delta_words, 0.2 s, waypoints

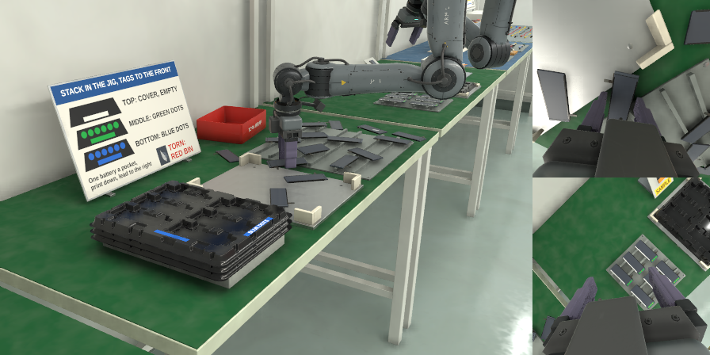R 494 254 2078, -18 88 44, 91 -2 42, 94. L 58 466 1360, 2 100 5, -23 -5 97, 50. Base. Camera 481, 0 36 93, 100 -1 0

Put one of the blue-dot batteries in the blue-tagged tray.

R right 0 L right 0 close 40 B500500500
